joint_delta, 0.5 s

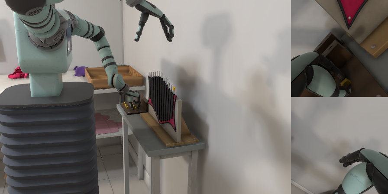R joints 134 113 -108 133 -114 85 -159, 359 -334 483, 0 0 -100, 100 0 0, 81, tips 13 -10 103, 18 89 104, 3 90 105. L joints 48 70 -105 102 2 -52 141, 382 380 14, 9 2 -100, -98 -20 -9, 8, tips 13 -24 104, 13 -54 106, 5 -37 62. Torso joints 362. Base. Camera 201 -1249 581, 14 95 -29, 99 -15 0

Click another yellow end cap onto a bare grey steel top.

Rt500500500 L500500500500500500500492t500491500i501511500m500500500 B500500500
